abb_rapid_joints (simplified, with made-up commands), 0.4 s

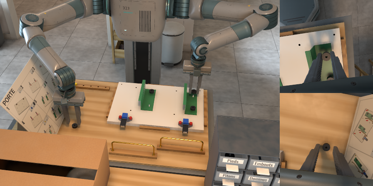R joints 99 32 -111 82 -80 75 46, 694 -216 852, 0 0 -100, 2 -100 0, 40. L joints 115 64 -123 134 -89 75 67, 430 324 873, 0 -1 -100, 1 100 -1, 25. Torso joints 629. Base. Camera 1726 241 1935, -76 -11 -65, -14 99 -1
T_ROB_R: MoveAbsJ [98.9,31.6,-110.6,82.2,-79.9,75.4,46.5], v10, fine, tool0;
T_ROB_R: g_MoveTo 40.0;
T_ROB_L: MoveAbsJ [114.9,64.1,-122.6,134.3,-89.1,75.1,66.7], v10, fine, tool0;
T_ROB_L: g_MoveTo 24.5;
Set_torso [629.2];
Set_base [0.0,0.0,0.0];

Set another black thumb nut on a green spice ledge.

T_ROB_L: MoveAbsJ [112.0,63.5,-123.5,134.6,-92.9,73.7,68.9], v60, fine, tool0;
T_ROB_L: g_MoveTo 0.2;
